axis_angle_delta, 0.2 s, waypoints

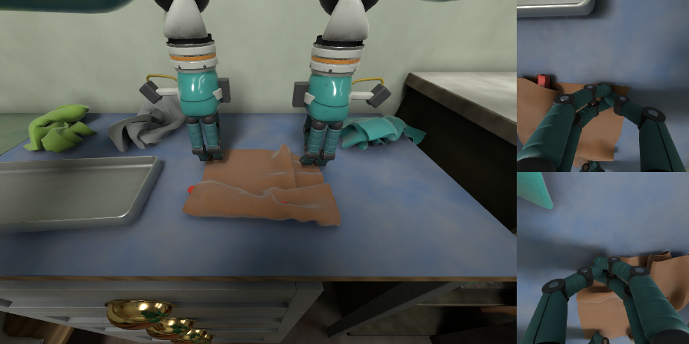R 451 -95 836, -3 0 -100, -100 0 3, 0, tips 0 -9 141, 12 -4 141, -12 -7 143. L 465 84 837, -3 0 -100, 100 0 -3, 0, tips 0 11 141, 12 3 141, -12 6 143. Base. Head 0 43. Camera 191 0 1049, 73 0 -68, 0 -100 0

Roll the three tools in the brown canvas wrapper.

right position: -0.1 0.0 -0.1; rotation: -0.26 0.96 0.09 0.1; gripper: 0.0; thumb: 0.0 0.3 0.0; index: 0.0 -0.1 0.2; middle: 0.0 -0.1 -0.1
left position: -0.1 0.0 -0.1; rotation: 0.10 0.99 0.13 0.1; thumb: 0.0 -1.0 -0.5; index: 0.0 0.4 -0.2; middle: 0.0 0.9 -0.5
